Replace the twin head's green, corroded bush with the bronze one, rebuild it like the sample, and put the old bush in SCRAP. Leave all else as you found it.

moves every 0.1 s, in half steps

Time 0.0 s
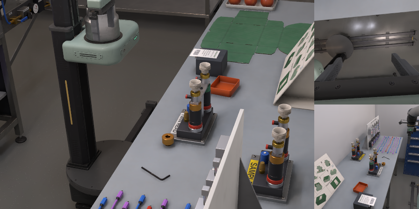C530 R452660649500600500469500405110e443582737

hold
B500496500
B500487500
B500474500
B500461500
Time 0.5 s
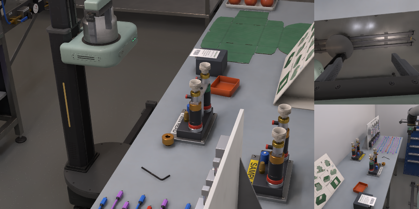C530 R450660642500600500469500405110e441582732

B500451500
B500444500
B500439500
B500438500
B500439500
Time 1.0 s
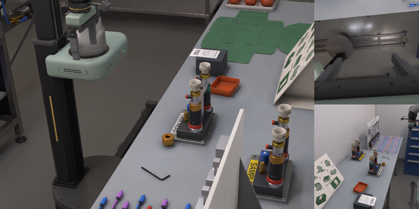C530 R440660611500600500469500405110e431582703

B500444500
B500450500
B500460500
B500471500
B500483500
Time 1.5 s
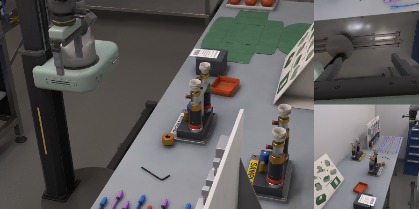C530 R433660590500600500469500405110e424582678

hold
hold
hold
hold
hold
hold
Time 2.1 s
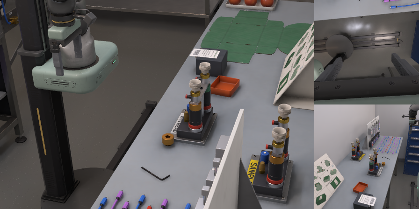C530 R433660589500600500469500405110e423582677

R514502504
R533504510500500500492
R560508519
R584512526500500500488
R598514530
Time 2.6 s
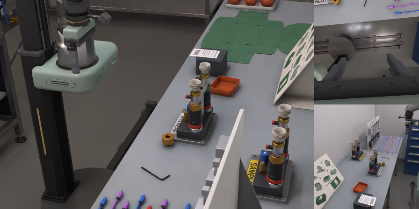C530 R445662593500600500469500405090e426582679

R602514532500500500489
R603516531
R603518531500500500489
R603518531
R602516532500500500489
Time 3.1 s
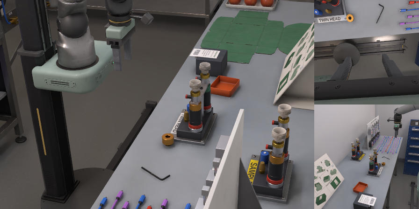C530 R473666602499600500469500405068e433583679

R603518531
R603520531500500497497
R602522532
R602522532
R603524531
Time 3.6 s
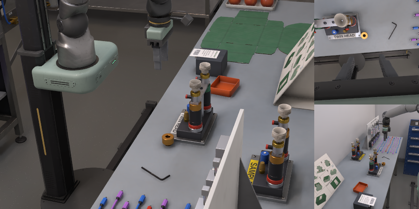C530 R502672611500600500469500405054e444587676

R600526530
R595530530
R585532527
R560530519
R533524510
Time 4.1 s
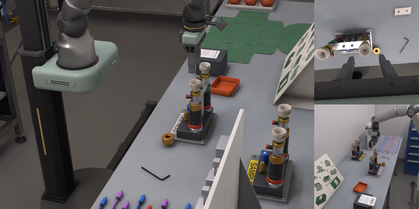C530 R525680618500600500469500405054e458594672

R511514504
hold
hold
hold
R497512500
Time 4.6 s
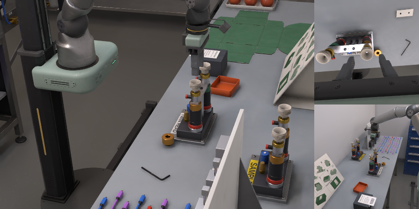C530 R527682619500600500469500405054e459595672

R496526501
R493540501
R490550503
R492550503
R498544501
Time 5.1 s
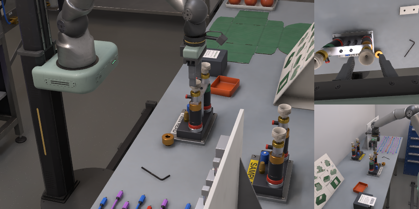C530 R525693619500600500469500405054e460597671

R500534500
R500524500
R500512500
hold
R500500500
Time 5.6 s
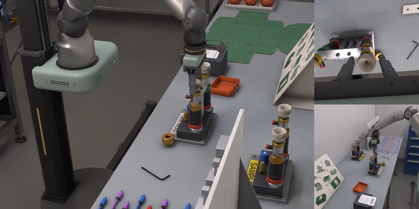C530 R525698619500600500469500405054e462598669

R500500500500500500467
hold
hold
hold
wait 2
R500488500
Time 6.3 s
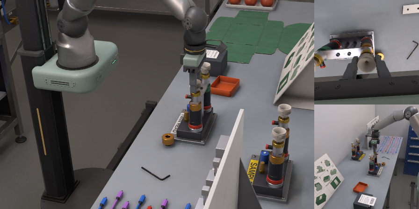C530 R525698619500600500469500405037e462598669

R500478500
R500464500
R499464498
R497472492
R488478484
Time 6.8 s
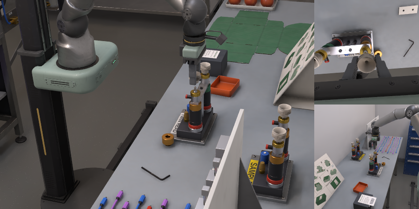C530 R524690618501600500469500405037e460596671

R473496463
R458518444
R450540433
R448554431
R452566436
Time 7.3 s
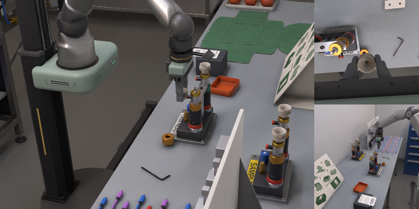C530 R513699602500600500469500405037e458599663

R456574441
R462580449
R468586456
R473592465498500501500
R478596472
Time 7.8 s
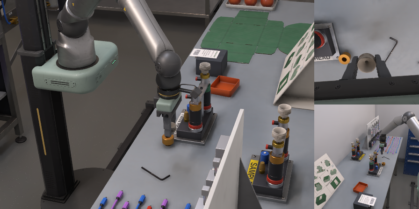C530 R503723590500600500469500405037e459610650

R487594480
R493586488
R496564495
R496540498
R497518500
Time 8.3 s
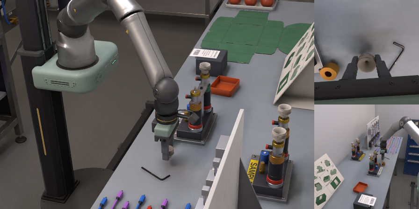C530 R501741587500600500469500405037e462621643

hold
R501500502
hold
hold
hold
R500506500
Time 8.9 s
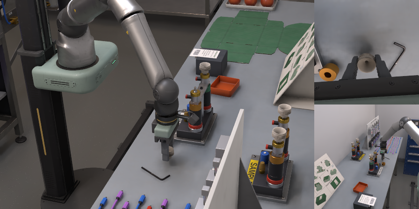C530 R502741587500600500469500405037e463622642

R500514500
R500518500
R500518500
R500514500
R500512500500500500517
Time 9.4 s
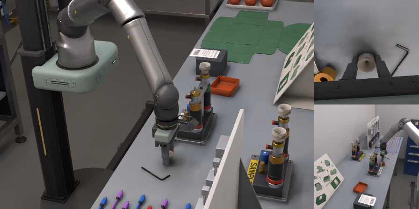C530 R502745587500600500469500405037e463624641

hold
hold
hold
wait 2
R500486500
R500468500
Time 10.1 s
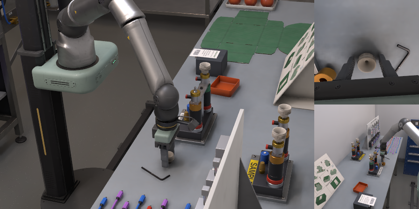C530 R502745587500600500469500405054e463624641

R500448500
R501434502
R504416505
R507402512
R511398524
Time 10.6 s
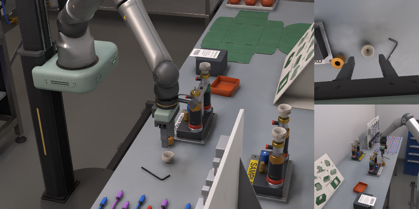C530 R502725589500600500469500405054e459613648

R519402534
R525408544
R529414553
R535424564
R539434571
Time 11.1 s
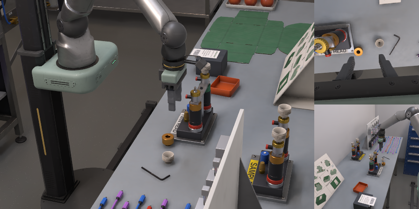C530 R509700602500600499469499405054e456599662

R542444579
R544452582
R548462587
R548470590
R550480593
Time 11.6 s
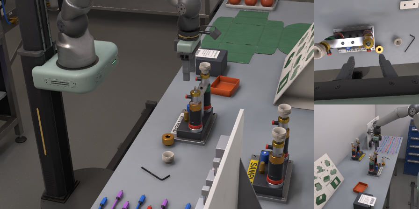C530 R522688625500600499469499405054e456592676

R550488593
R549498591
R544508585
R534520562
R521528537
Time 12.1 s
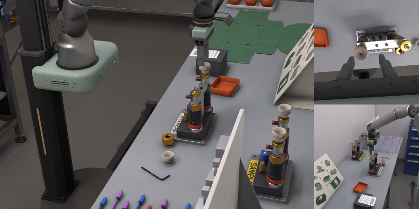C530 R534688648500600499469499405054e460591684

R510538515
R504542505
R500538500e509510485
R499528498
R499512498
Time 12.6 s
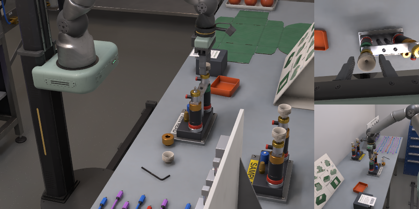C530 R535698650500600500469500405054e464594682

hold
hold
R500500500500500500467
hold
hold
